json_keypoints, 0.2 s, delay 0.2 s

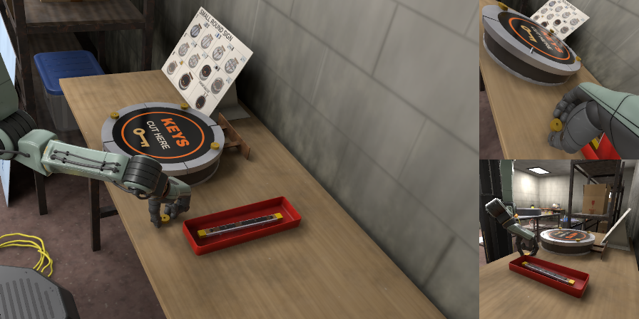R 477 -261 19, 0 0 -100, 88 48 0, 33, tips 19 30 149, 31 82 150, 8 82 150, -13 49 79. Base. Camera 76 -1087 908, 48 65 -59, 86 -49 16
{"arm": {"points": [476.7, -261.2, 139.5, 453.6, -273.4, 19.4, 499.7, -248.1, 19.5], "thumb": [19.5, 30.3, 149.1], "index": [30.7, 81.8, 149.9], "middle": [8.1, 82.1, 149.5], "ring": [-13.3, 48.5, 79.5]}, "base": [0.0, 0.0, 0.000]}

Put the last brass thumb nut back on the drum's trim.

{"arm": {"points": [476.8, -261.4, 139.6, 458.5, -270.9, 19.6, 495.1, -250.9, 19.6], "thumb": [19.5, 35.3, 148.1], "index": [30.7, 75.3, 149.9], "middle": [8.1, 77.2, 149.6], "ring": [-13.3, 48.5, 78.8]}, "base": [-0.1, 0.0, 0.000]}
